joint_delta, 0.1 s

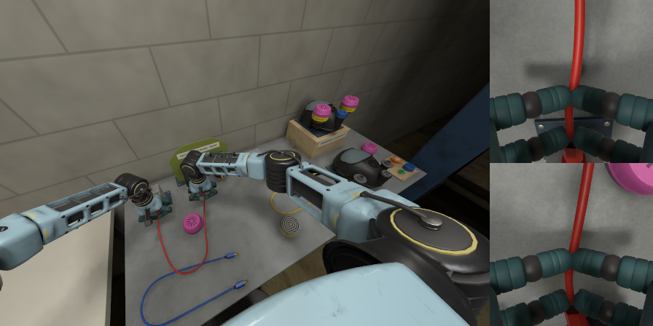R joints 65 11 -85 55 69 -76 -32, 540 -65 49, 3 -1 -100, 20 98 0, 0, tips 19 -6 108, 19 7 108, -19 9 109, -19 -9 109. L joints 82 19 -116 65 -89 58 133, 547 125 48, 9 -1 -100, 9 100 0, 0, tips 19 6 108, 19 -7 108, -19 -9 109, -19 9 109. Torso joints 808. Base. Camera 108 -37 670, 61 -33 -72, -47 -88 0

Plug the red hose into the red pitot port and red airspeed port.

R505459508410509511449500t500517482i500477472m500475469r500525469 L483469514424521510451500t500483481i500524470m500525468r500475468
